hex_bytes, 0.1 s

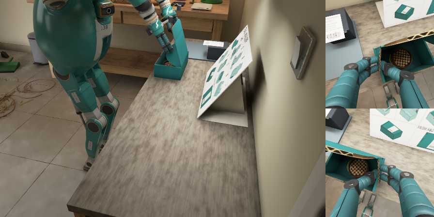R 38 427 1110, 50 86 6, 12 0 -99, 0, tips 0 -8 145, 12 7 147, -12 7 146. L 86 426 1319, 42 86 -28, -56 1 -83, 0, tips 0 6 145, 12 -9 146, -12 -9 146. Base. Camera 1383, 1 57 82, 100 -2 0

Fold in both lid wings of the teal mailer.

80E81C7FB82D7D3769FFA8007B782680083681B80082E81680F7E37FC7D77D2887FFF8008458258007C88198007CC819800800800
